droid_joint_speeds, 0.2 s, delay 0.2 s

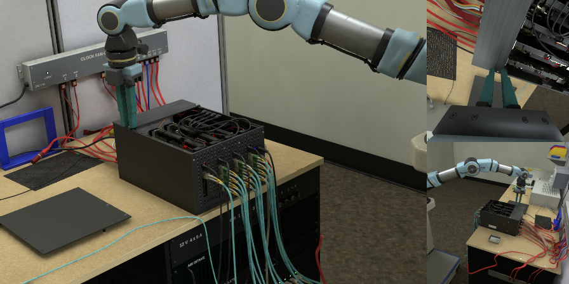R joints 65 60 4 41 -4 78 -75, 489 -780 162, 0 0 -100, -23 97 0, 14. Torso joints 595. Camera 1373 496 720, -62 -69 -37, -73 68 -6

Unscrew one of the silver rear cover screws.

[-0.12, 0.01, -0.36, 0.00, 0.33, 0.00, 2.11, 0.83, 0.000]
